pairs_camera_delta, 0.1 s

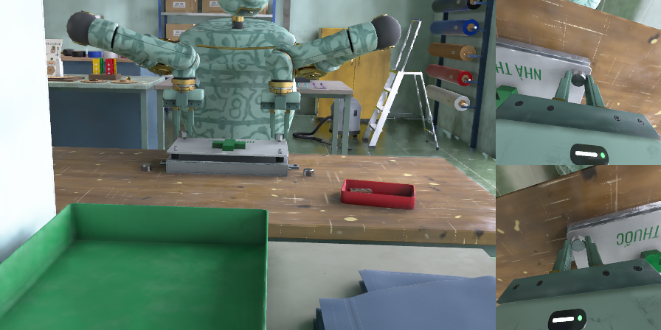R -185 -100 1637, -2 97 25, 100 3 -4, 26. L 91 -90 1627, -2 97 23, 100 3 -4, 26. Base. Camera 377, 2 -97 -24

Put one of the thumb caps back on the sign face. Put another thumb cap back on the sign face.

R: position x=-1 y=+3 z=+1 rotation rx=+0.1 ry=+0.0 rz=+0.2 grip=-26 | L: position x=+0 y=+3 z=+1 rotation rx=+0.1 ry=+0.0 rz=+0.1 grip=-26 | base forward=+0 left=+0 turn_left=+0.0
